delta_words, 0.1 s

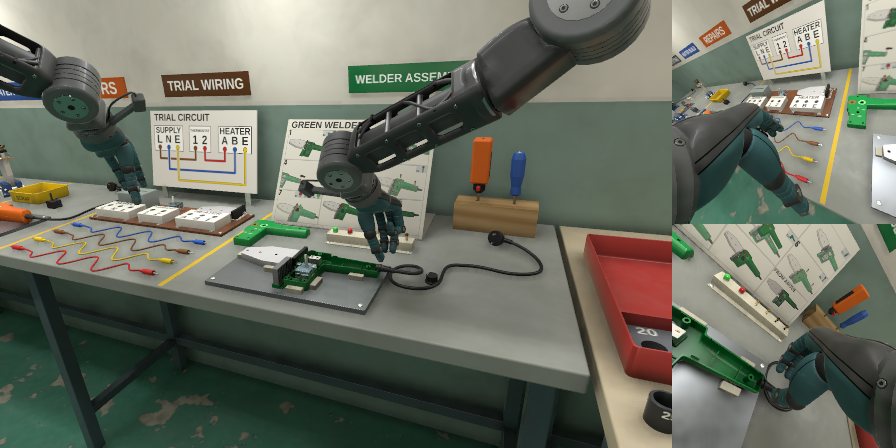R 78 329 700, 18 98 -9, 49 -2 87, 23, tips 15 28 124, 24 66 125, 6 65 125, -10 40 66. L -392 204 750, 14 99 7, 37 1 -93, 96, tips 15 12 123, 21 -106 124, 4 -106 125, -13 -107 122. Base. Camera 399, -2 36 93, 100 4 0

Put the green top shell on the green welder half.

R left 5 up 7 away 4 open 20t500488500i500511500m500512500r500500500 L right 0 B500500500
